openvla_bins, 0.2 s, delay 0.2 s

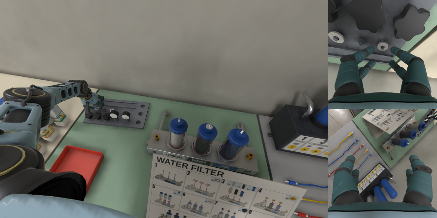R 530 138 213, -37 33 87, -59 -80 6, 112, tips 19 -66 131, 19 66 131, -19 66 131, -19 -66 131. L -395 -26 890, -4 32 95, -99 10 -7, 33, tips 18 25 131, 19 -24 131, -19 -24 131, -19 24 131. Base. Head 25 50. Camera 1507, 0 -64 -76

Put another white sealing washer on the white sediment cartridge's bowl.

128 128 128 128 128 128 255 128 128 128 128 128 128 128 128 128 128 128 128 128 128 128 128 128 128 75 128 128 128 128 128 128 128 128 128 128 128 128 128 128 128 128 128
